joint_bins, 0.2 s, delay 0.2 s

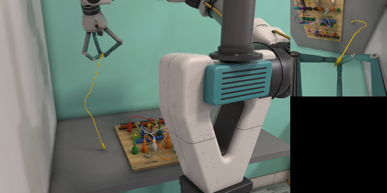R joints 126 5 -95 96 99 -99 30, 576 81 362, 38 -24 -89, 55 84 1, 5, tips 0 -12 165, 5 6 164, -4 6 164. Torso joints 333. Base. Camera -316 320 516, 86 -40 -31, -43 -90 -1

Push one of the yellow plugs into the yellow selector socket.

119 149 135 126 152 136 138 0 128 128 128 128 128 128 128 128 128 128 128 128 128
